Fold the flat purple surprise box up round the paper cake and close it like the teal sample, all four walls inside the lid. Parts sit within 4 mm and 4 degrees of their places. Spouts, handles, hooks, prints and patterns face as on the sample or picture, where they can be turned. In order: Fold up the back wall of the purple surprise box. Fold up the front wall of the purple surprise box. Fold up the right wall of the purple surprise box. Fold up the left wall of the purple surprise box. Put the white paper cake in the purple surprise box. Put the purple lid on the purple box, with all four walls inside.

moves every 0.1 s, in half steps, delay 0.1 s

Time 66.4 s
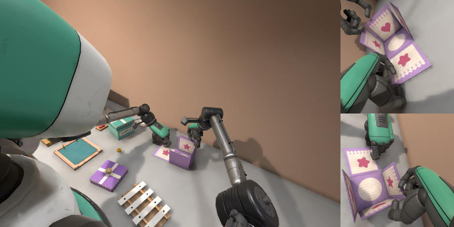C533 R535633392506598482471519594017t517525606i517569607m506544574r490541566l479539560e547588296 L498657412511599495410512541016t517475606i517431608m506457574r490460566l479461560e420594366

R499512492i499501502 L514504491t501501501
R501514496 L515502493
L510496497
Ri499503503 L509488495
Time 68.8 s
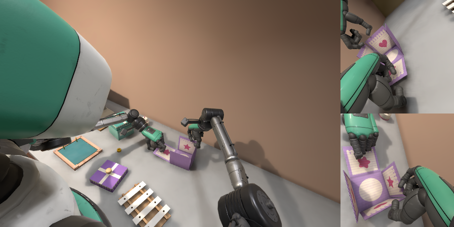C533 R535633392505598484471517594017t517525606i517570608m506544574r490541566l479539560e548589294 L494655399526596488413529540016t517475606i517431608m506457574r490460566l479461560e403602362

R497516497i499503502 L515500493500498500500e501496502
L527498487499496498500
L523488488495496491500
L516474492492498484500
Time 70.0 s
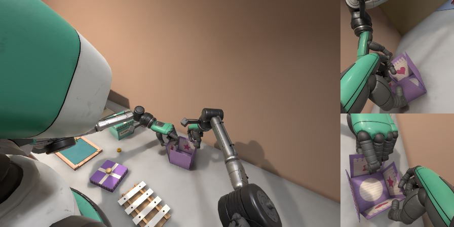C533 R535633392505598484471517594017t517525606i517569608m506544574r490541566l479539560e547589294 L511636392548586480422552534017t517476607i517431608m506457574r490460566l479461560e406604361

hold
hold
R499516498 L517500494497500497500
L534498489496500493500
L543496484495500491500e527506498
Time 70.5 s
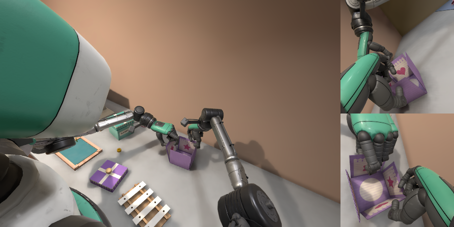C533 R535633392505598483471517594017t517525606i517569608m506544574r490541566l479539560e547589294 L512636391548585479422553534017t517476607i517431608m506457574r490460566l479461560e407604360

R499516498 L541496484496500489500e522506497
L526500489
hold
L501500502
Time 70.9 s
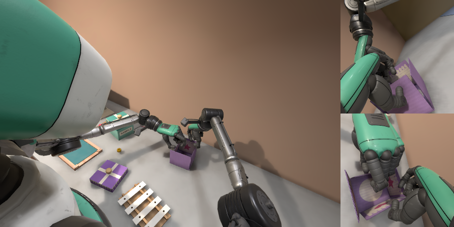C533 R535633392505598484471517594017t517525606i517569608m506544574r490541566l479539560e547589294 L520635388554581477426559532017t517476607i517431608m506457574r490460566l479461560e412605360

hold
L504502501499500498500
R499514498 L522504489495500491500
R500514500 L537510477492500484500
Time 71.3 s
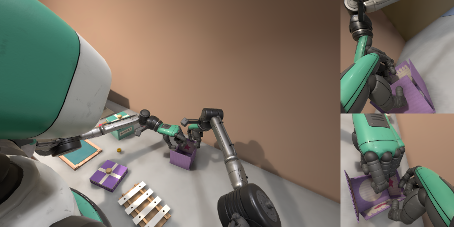C533 R535633392505598483471517594017t517525606i517569608m506544574r490541566l479539560e547589294 L520635388555580477426560532017t517476607i517431608m506457574r490460566l479461560e412606359

Ri499505502 L533532479491500480500
L520554489492500482500
L508560498494500489500
L505550503
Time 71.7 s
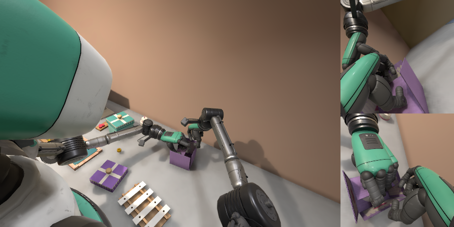C533 R535633392505598483471518594017t517525606i517570608m506544574r490541566l479539560e547589295 L526641384564572472434569529017t517476606i517431608m506457574r490460566l479461560e419610354

L502534506
Ri499503502 L501520504
hold
hold
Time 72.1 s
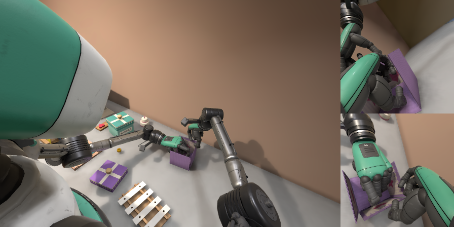C533 R535633392505598483471518594017t517525606i517570608m506544574r490541566l479539560e547589295 L527648384565571472435571528016t517475606i517431608m506457574r490460566l479461560e423611353

Lt500501500
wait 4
L500500500
R499512496 L499490498
R498510494i499502503 L499474498501500502500t500501501
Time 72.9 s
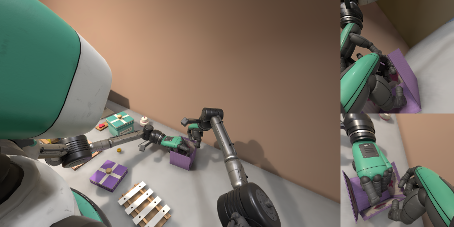C533 R535633392505598483471518594017t517525606i517570608m506544574r490541566l479539560e547589295 L527648384565571472435570528017t517476606i517431608m506457574r490460566l479461560e423611353

R498508494 L495446497502500506500
R498508494i500502502 L491424497504500511500e451482524
R499504496 L481420500509500520500
R499498496 L475428506511500528500t500500499
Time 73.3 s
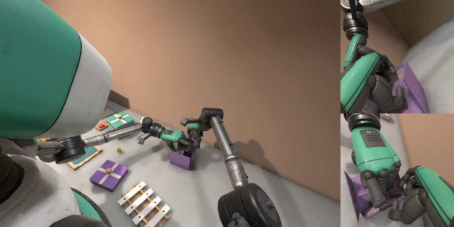C533 R535632391505598483471518594017t517525606i517570609m506544574r490541566l479539560e548589294 L525639383562574473432567529017t517476607i517431608m506457574r490460566l479461560e417610355

R499486498 L475440513513500534500
R501470496 L478448516515500533500
R509450476i500499499 L483460514513500527500
R515444457i500498498 L489472512508500518500
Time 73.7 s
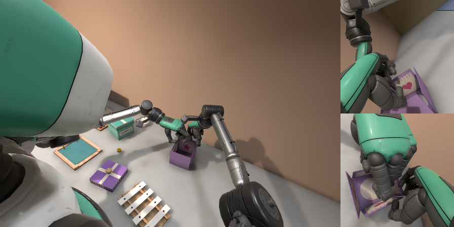C533 R535628390506598482471519594018t517525606i517572610m506544574r490541566l479539560e548588294 L519625386542589482418545535017t517476606i517431608m506457574r490460566l479461560e409600364

R513460464 L497484505503500510500
L501494502
hold
hold
